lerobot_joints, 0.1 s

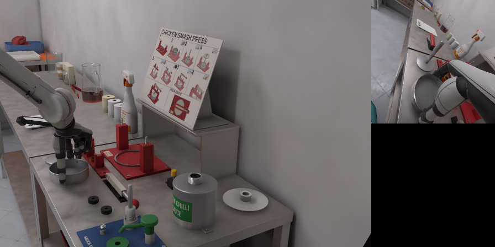R joints -1 -3 137 43 46 -114, 450 131 36, 0 0 -100, 49 87 0, 124, tips 22 -7 178, 33 140 179, 8 138 178, -14 57 86, -30 57 78. Torso joints 409. Base. Camera 186 -1100 615, 47 82 -33, 87 -49 2
{"j1.pos": -0.6, "j2.pos": -3.0, "j3.pos": 137.1, "j4.pos": 43.2, "j5.pos": 45.9, "j6.pos": -114.1, "grip.pos": 91, "thumb_x.pos": 21.8, "thumb_y.pos": -6.7, "thumb_z.pos": 177.6, "index_x.pos": 33.2, "index_y.pos": 140.3, "index_z.pos": 179.3, "middle_x.pos": 8.4, "middle_y.pos": 137.9, "middle_z.pos": 177.6, "ring_x.pos": -14.0, "ring_y.pos": 57.1, "ring_z.pos": 86.2, "little_x.pos": -30.0, "little_y.pos": 56.6, "little_z.pos": 78.1, "t1.pos": 409.1, "forward.pos": 0.0, "left.pos": 0.0, "turn_left.pos": 0.0}

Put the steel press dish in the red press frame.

{"j1.pos": -0.5, "j2.pos": -3.0, "j3.pos": 137.1, "j4.pos": 43.4, "j5.pos": 46.0, "j6.pos": -114.4, "grip.pos": 80, "thumb_x.pos": 21.5, "thumb_y.pos": 22.5, "thumb_z.pos": 180.5, "index_x.pos": 32.7, "index_y.pos": 130.7, "index_z.pos": 181.7, "middle_x.pos": 8.6, "middle_y.pos": 120.0, "middle_z.pos": 176.8, "ring_x.pos": -14.0, "ring_y.pos": 58.1, "ring_z.pos": 82.2, "little_x.pos": -30.0, "little_y.pos": 57.6, "little_z.pos": 75.1, "t1.pos": 409.1, "forward.pos": 0.0, "left.pos": 0.0, "turn_left.pos": 0.0}
